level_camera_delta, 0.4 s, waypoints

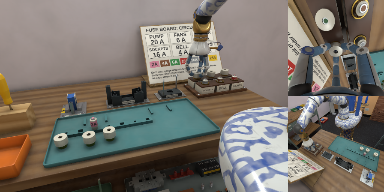R 240 294 857, -1 100 0, -51 -1 -86, 33, tips 0 -25 147, 20 11 147, -21 13 147. Base. Camera 371, -2 43 90, 100 4 0

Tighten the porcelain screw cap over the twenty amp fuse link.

R499501500499591500484t500526486i470485480m529481480 B500500500
